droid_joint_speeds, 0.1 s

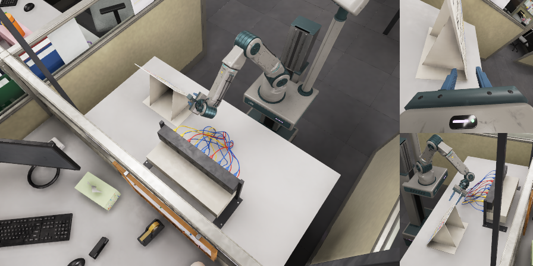R joints 31 30 21 110 -67 77 103, 444 -292 179, -33 -76 -57, -87 0 50, 45. Torso joints 498. Base. Camera 1088 348 1431, -35 -33 -88, -63 77 -4

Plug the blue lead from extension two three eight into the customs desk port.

[-0.08, -0.31, 0.07, 0.21, 0.20, 0.10, -0.03, 0.59, 0.000, 0.000, 0.000, 0.00]
